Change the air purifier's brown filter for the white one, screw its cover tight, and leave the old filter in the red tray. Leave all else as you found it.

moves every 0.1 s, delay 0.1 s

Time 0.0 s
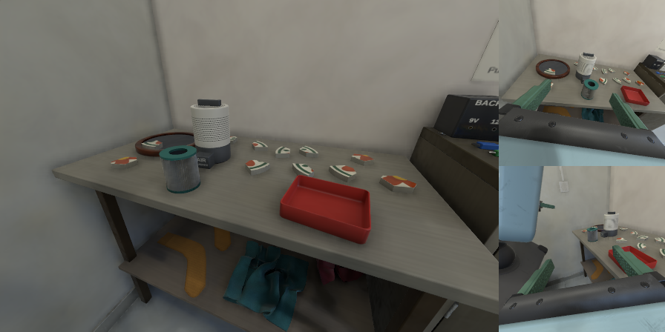C526 R541520259424507565564488576110e605589210 L414497310546530583587501451110e351546245 E531526

hold
R500499500 L500499500
R500496500e502494496 L500496499e499494494
R500492499e503489492 L499492499e498489489
R500488498e502485490 L499488499e498484488
R499485499e501482490 L500485499e497481489
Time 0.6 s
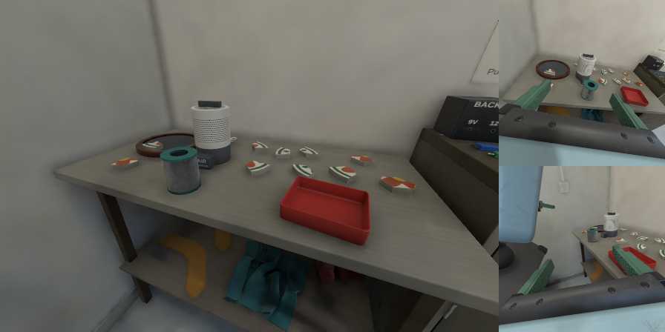C526 R542520260424507565564488576110e606587209 L414497310546530583587500451110e351544243 E531526

R499481500e500479489 L500481499e497477489
R500478500e500476489 L499478499501500500500e497474490
R500475499e500473491 L499475500e497472491
R500474499501500500500e500472493 L500474500e497470493
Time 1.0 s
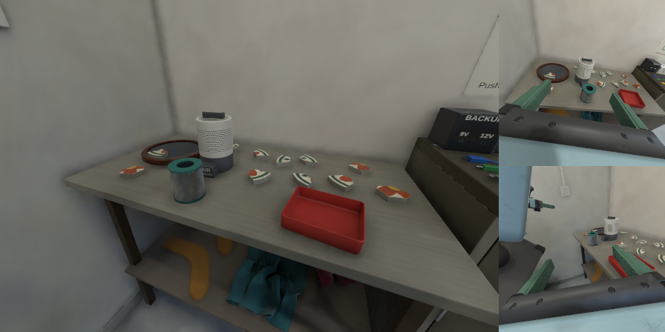C526 R543520263424506565564488576110e608587208 L415498313546529584587501451110e351542242 E531526

R500477500e499475493 L500477500e497473494
R500480500e498478492 L500480500e497476494
R500481500e498478492 L500480500e497477495
R500481500e498479493 L500481499e497478495
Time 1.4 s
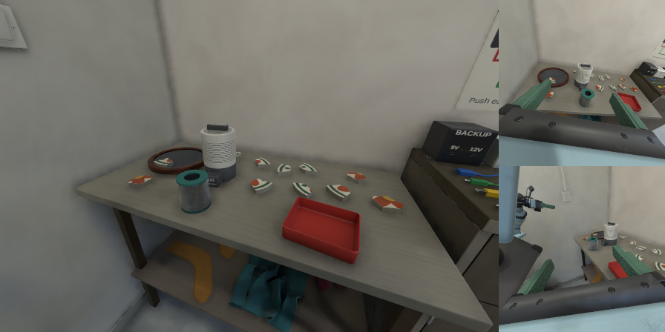C526 R545521265424506565564487576110e610587207 L417498316546529584587501451110e352541242 E531526

R500482500e497480494 L500483500e497479495
R500481500e498479494 L500481500e497477495
R500481500e498479494 L500480500e497477496
R500482500e498479494 L500481500e497478496
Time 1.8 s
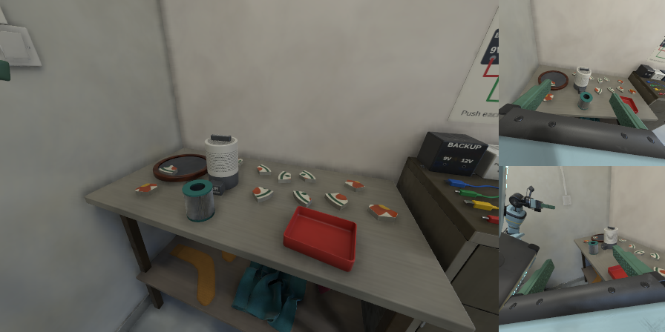C526 R547522268424506565564487576110e610587208 L419499319547529584587501451110e352541243 E531526

R500482501e498479495 L500482501e498478496
R500481501e499479496 L500481500e498478497
R500481500e499479496 L500481500e498479498
R501481500e499479496 L500481500e498479498
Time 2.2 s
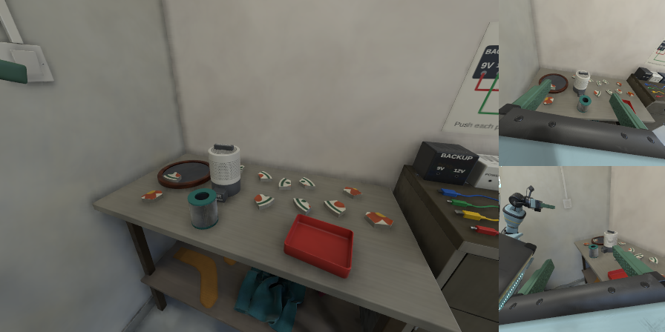C526 R548523271424506565564487576110e611587208 L420500321546529584587501451110e353540245 E531526

R501481500e499479496 L500481500e498478498
R500481500e499479496 L501480500e498478498
R500481500e499479496 L501480500e498478498
R500481500e499479496 L500481501e498479498
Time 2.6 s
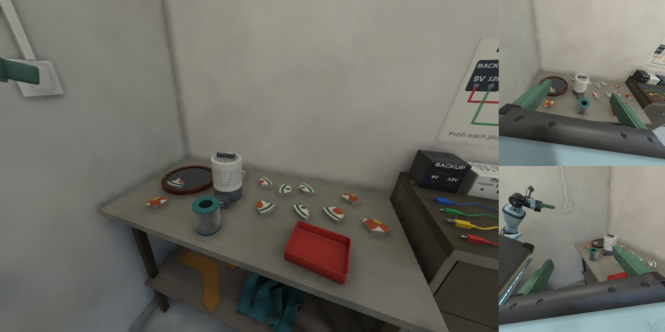C526 R550523273424506565564487576110e612587209 L422501323546529584587501451110e353540246 E531526

R500479500e500477497 L500480501e499478498
R500479500e500478498 L500479500e499478498
R500481500e500479498 L500480500e499479498
R500482500e500480497 L500482500e499481499
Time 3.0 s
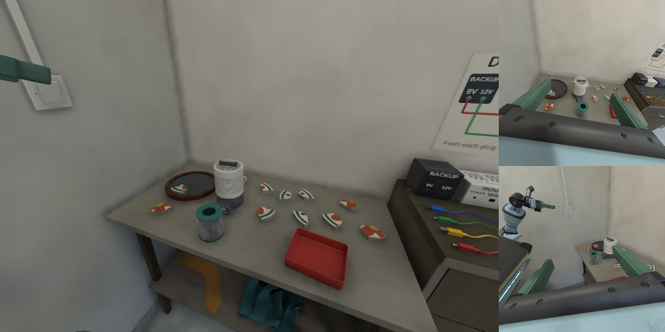C526 R551523275424506565564487576110e613587209 L423500325546529584587501451110e354539247 E531526

R500482500e500480497 L500482500e499481499
R500482500e500480497 L500482500e499481498
R500482500e499480497 L500482500e499481498
R500480500e500478498 L500479500e499479499
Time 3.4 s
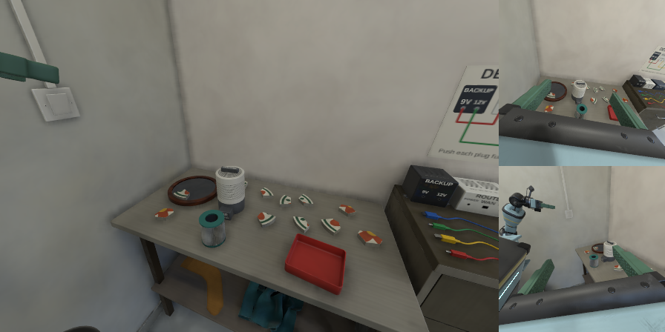C526 R552523277424506565564487576110e615586210 L424501327546529584587501451110e355538248 E531526

R500481500e500479497 L500481500e499479499
R501482500e499479497 L500482500e498480498
R500480500e499478496 L500481500e498479498
R500479500e499476496 L500479500e498477498
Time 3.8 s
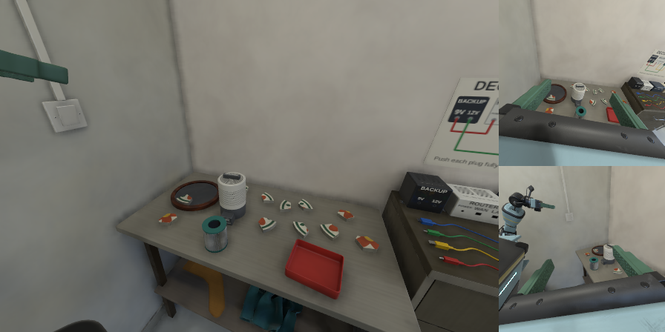C526 R553523279424506565564487576110e616586211 L425501329547529584587501451110e355538250 E531526

R500479500e499476495 L500479500e498477497
R500480500e499477494 L500479500e498477497
R500481500e499477494 L500481500e498477496
R500484501e498479493 L500483500e497478495
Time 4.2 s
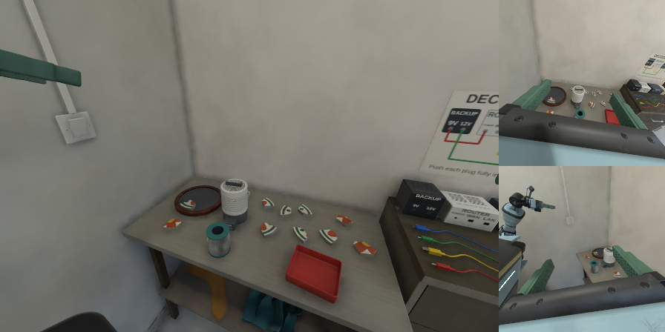C526 R555524282424506565564487576110e617586211 L427502333547529584587501451110e356537252 E531526

R501487501e496482490 L500487500e497479494
R501491500499500500500e497486490 L501491501e497483495
R500496500e499491493 L501495501e498488496
R500500501e501497497 L501499501499500500500e500494498
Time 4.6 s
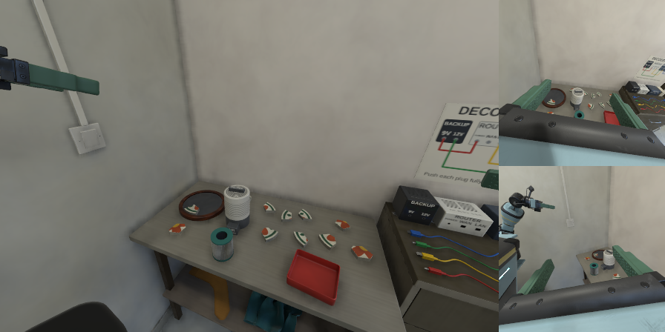C526 R558529286424507565564487576110e618589211 L430506337547529584587501451110e358539254 E531526

Le501497499
L500499500
R500498500
R500499500
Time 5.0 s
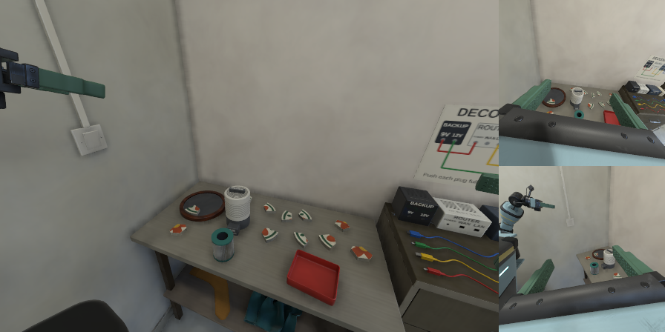C526 R558529287424507565564488576110e619589211 L430506337546530583587500451110e358538253 E531526

hold
B502499505
B507496514
B512493525
B517490535
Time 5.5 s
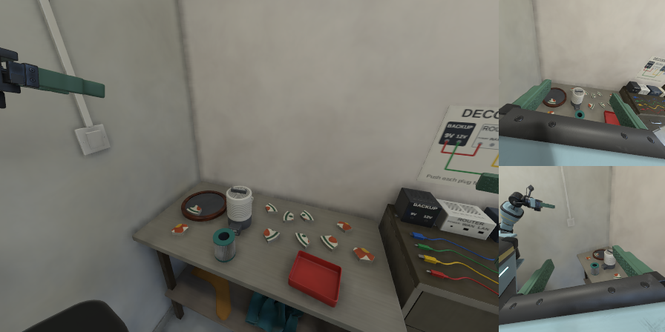C526 R558529287424507565564487576110e620589213 L430506337547530583587500451110e359539253 E531526

B521488544
B526486552
B529484559
B532482566
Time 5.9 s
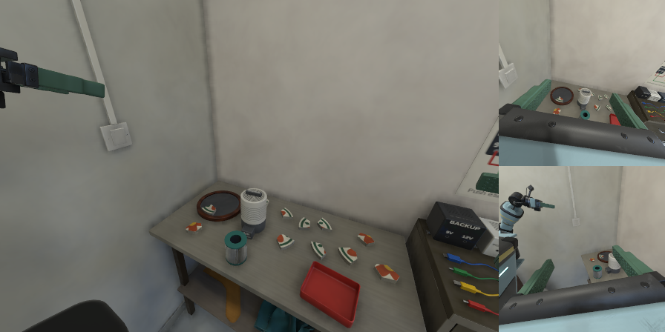C526 R558529287424507565564487576110e620589216 L430506337547530583587500451110e359539251 E531526

B535481572
B538480576
B539480579
B539480580
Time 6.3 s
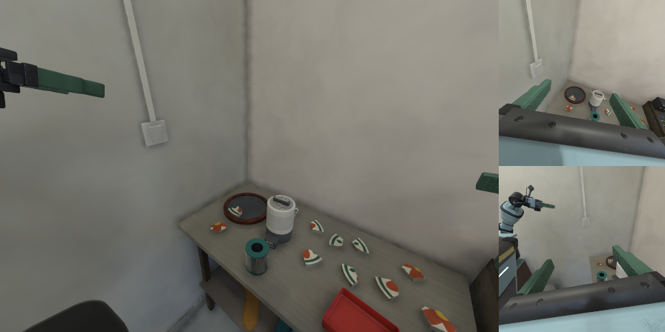C526 R558529287424507565564488576110e620589217 L430506337547530583587500451110e358539251 E531526

B540479580
B539479579
B538480577
B536481574
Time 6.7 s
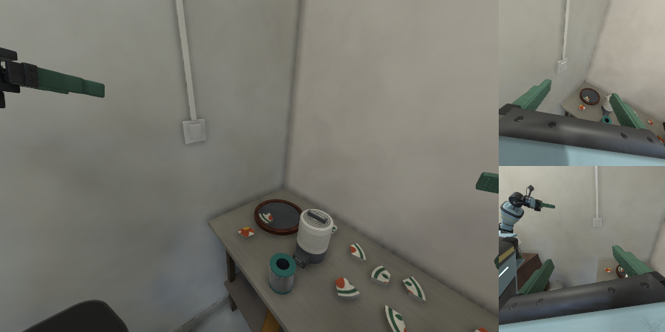C526 R558529287424507565564488576110e620589216 L430506337547530583587500451110e358539251 E531526

B534483569
B530484562
B527485555
B523487547
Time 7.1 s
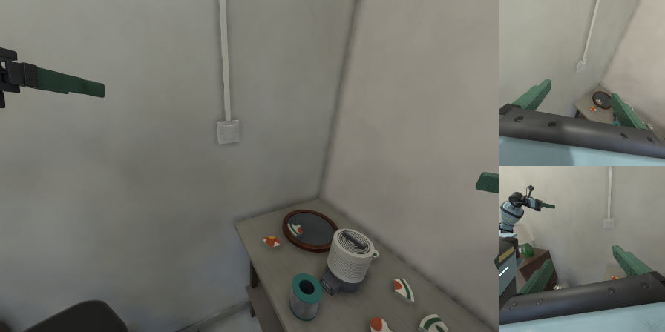C526 R558529287424507565564488576110e620589214 L430506337547530583587500451110e358539251 E531526

B518490538
B513492529
B509495519
B504497509
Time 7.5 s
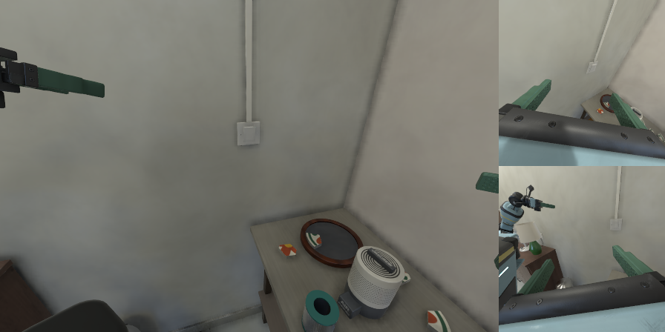C526 R558529286424507565564488576110e619589212 L430506337547530583587500451110e358538253 E531526

hold
hold
hold
hold
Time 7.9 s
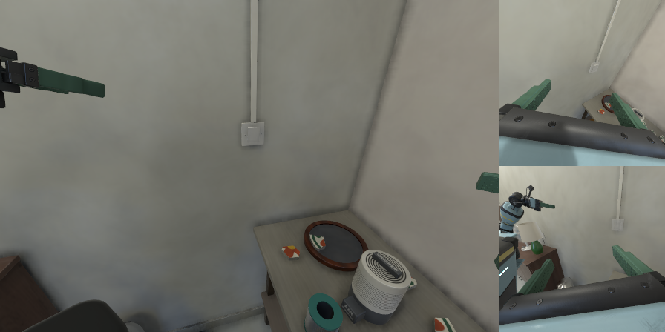C526 R558529286424507565564487576110e619589211 L430506337546530583587500451110e358539254 E531526

hold
hold
hold
hold
E488505
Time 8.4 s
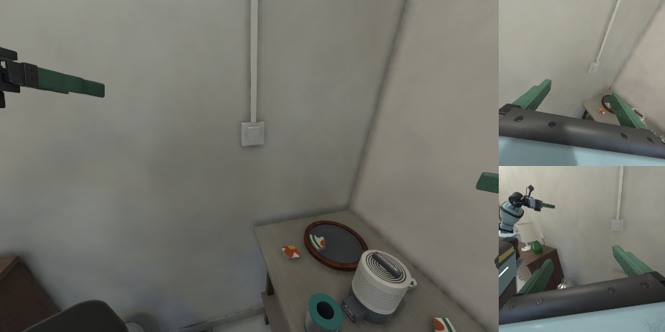C526 R558529286424507565564488576110e619589211 L430506337546530583587500451110e358538253 E531526

E463516
E429530
E397543
E373553
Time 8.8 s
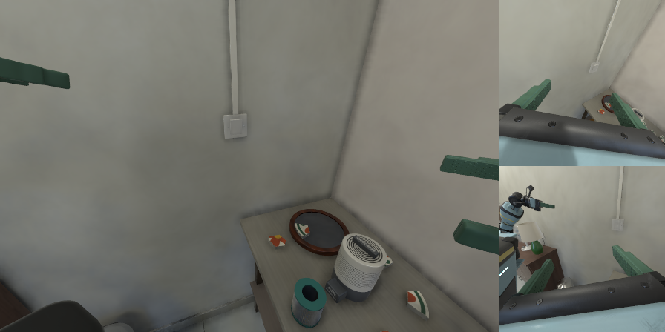C530 R546527296414507551550488586110e619587233 L411504323531530590595500468110e355537228 E521530

E360559
E361559
E374553
E400542
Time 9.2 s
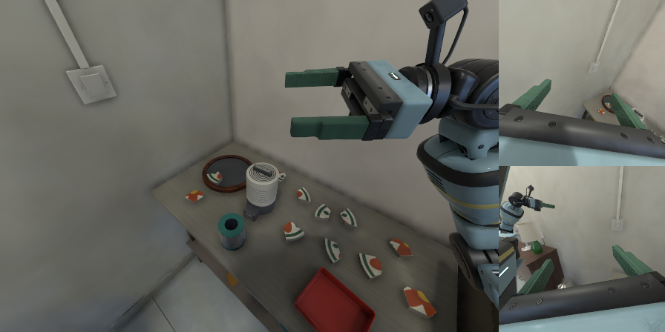C545 R500522313400507495494488599110e596582301 L373499261476530592597500525110e379531150 E487544

E435527
hold
hold
hold
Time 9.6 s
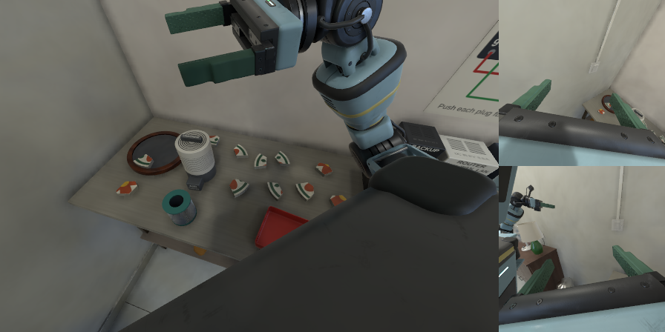C551 R476519311406507467466488593110e572579327 L369496225451530582586500552110e406529121 E471551

hold
hold
hold
R499502501497500498500 L500503503500502500500
R498504503493500494500 L501507507499504499500
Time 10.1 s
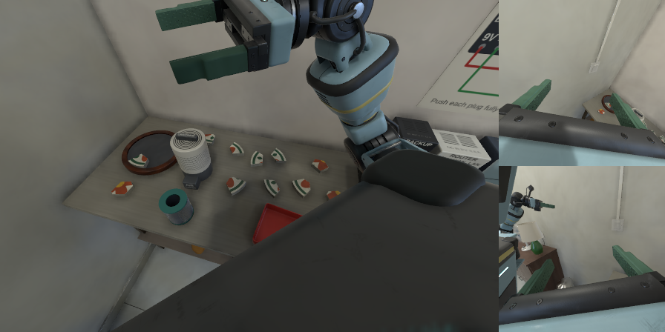C552 R476519311406507466465489593110e571579328 L369497225451530582586500551110e407529121 E470551

R496508506486500489500 L502514513498507499500
R494512509480500484500 L503521519497511499500
R492517513474501478500 L507530527496515498500
R490521515470503473500 L511537533495517498500
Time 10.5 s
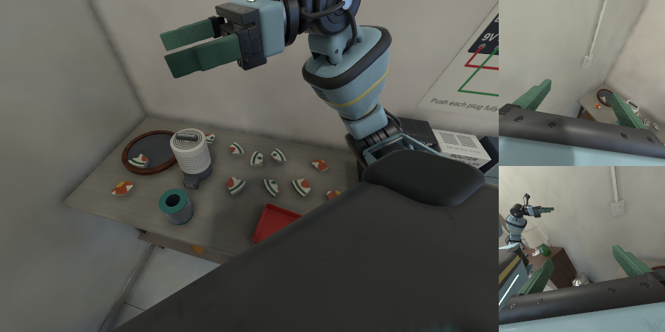C552 R473524315409518462467524591110e571575330 L371506233465534587593500537110e402532123 E470551

R489523517468505470500 L515542537495518499500
R488524519469507470500 L518543539495518499500
R488524520471510470500 L521544539495517499500
R488524519473511470500 L523544538496517500500
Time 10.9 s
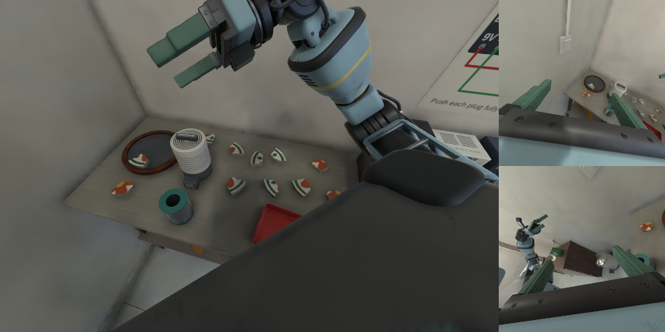C552 R468535323418538458498572569110e568567333 L379524249489541590599500512110e394534130 E470551

R489523519475513471500 L524544537496516500500
R489523519477514472500 L524543536496515500500
R489522519479515472500 L526543536496515500500
R489522519481517472500 L527543535496514500500
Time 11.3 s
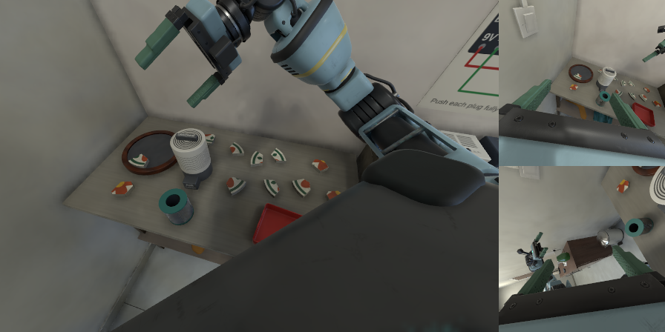C552 R463545331429555456542583536110e562559335 L390543265510546588599500488110e383535141 E470551

R489522519483518473500 L527543535496514501500
R489522519484519474460 L528543534496514501500
R490522519485520474460 L528542534496513501500
R490522519487522474460 L528542533496512501500
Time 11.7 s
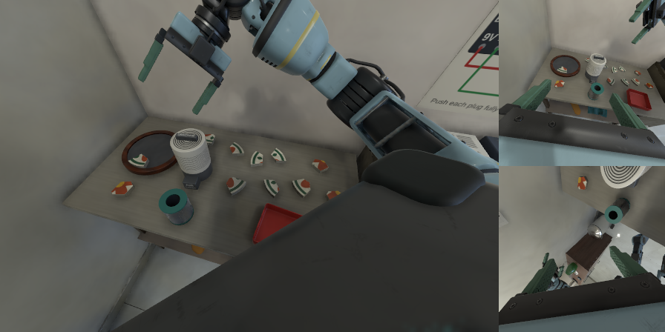C552 R459554339442570458577563499086e553552336 L402562280528552581595500468110e372543160 E470551

R490522519489523474460 L529542533497513501500e486522548
R490522518490525474474 L530542533497513502500e489522548
R491522518492527474500 L530542532497513502500
R491523519493529475500 L530543531496513502500
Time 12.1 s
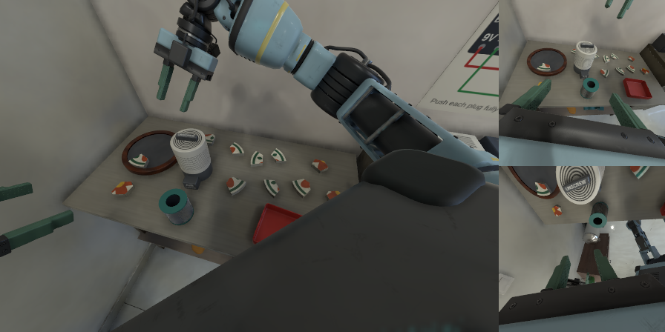C552 R455564347458583464588527460045e542546335 L415580294542556572586500450110e367553182 E470551

R491521519495531475500 L529542530497513502500
R492523518497533475500 L530542529497513502500
R492522517500536476500 L529541527497513503500
R494522517503539476500 L527540525497513503500
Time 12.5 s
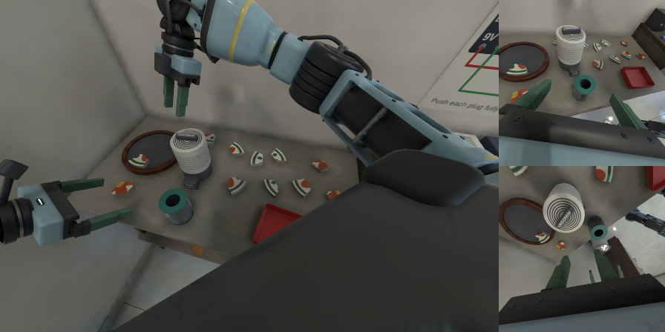C552 R451574355476594475561495421045e529540331 L428599306553561559575500433110e370565203 E470551

R496521515506540478500 L524536521497513503500
R497519512508539482500 L520531517498512503500e513513533
R498515508508534486500 L514524511498510502500
R500511506508527490500 L509516506499508502500
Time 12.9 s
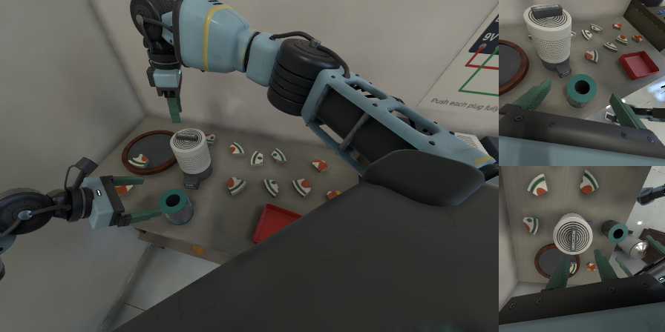C552 R450582360494600493506493400045e519538327 L437612314560565547561500421110e376571217 E470551

R500507503506518494500 L505510503499505501500
R500504501504511497500 L502506501499503501500
R500502500502505498500
hold
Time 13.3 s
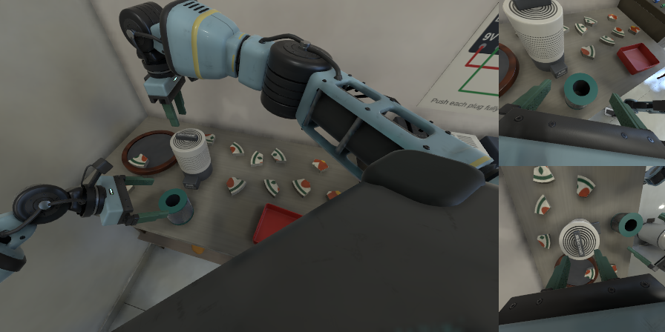C552 R450584361500600500486500401045e517538326 L439615314562566542556500417110e377573220 E470551

R500500500500500500500
hold
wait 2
L505510503
L510520505
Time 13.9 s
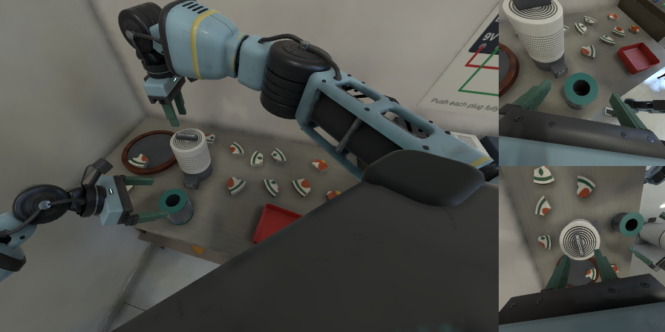C552 R450584361500600500486500401045e517538326 L439615315562566543557500418110e378573220 E470551

L514527506
L513527507
L513527507
L511525507
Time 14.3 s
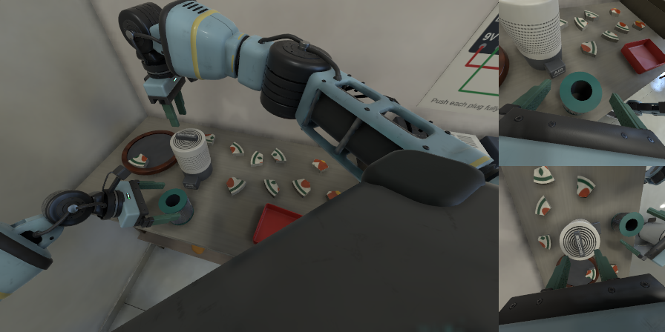C552 R450584361500600500486500401045e517538326 L444627317562566542557500418110e383579224 E470551

L510523507
L509520506
L505512504
hold
